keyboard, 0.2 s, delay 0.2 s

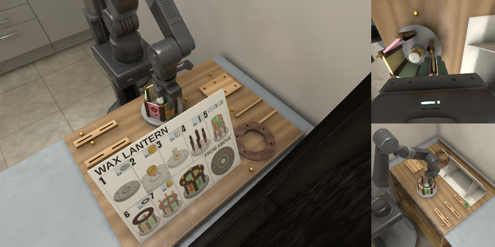R -57 644 524, 1 100 1, 61 0 -79, 20. Base. Camera 760, 1 83 56, 100 -1 0

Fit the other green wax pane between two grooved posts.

> a18 r26 s23 z3
